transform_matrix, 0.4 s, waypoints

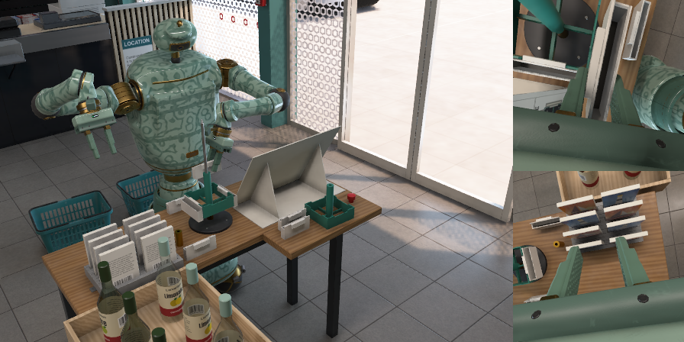R 523 -493 1146, 47 -1 -88, 0 -100 1, 40. L 446 -85 935, -1 -39 -92, -100 0 1, 26. Base. Camera 1893 -959 1772, -71 53 -46, 61 79 -3
right matrix: 0.883 0.003 0.470 0.523 0.009 -1.000 -0.009 -0.493 0.470 0.012 -0.882 1.146; gripper: 0.040
left matrix: 0.003 -1.000 -0.011 0.446 -0.920 0.001 -0.391 -0.085 0.391 0.011 -0.920 0.935; gripper: 0.026
base: 0.000 0.000 0.000

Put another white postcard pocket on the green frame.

right matrix: 0.882 0.004 0.470 0.523 0.009 -1.000 -0.008 -0.493 0.470 0.012 -0.882 1.146
left matrix: -0.002 -1.000 -0.007 0.439 -0.917 0.005 -0.399 -0.137 0.399 0.006 -0.917 0.899; gripper: 0.021
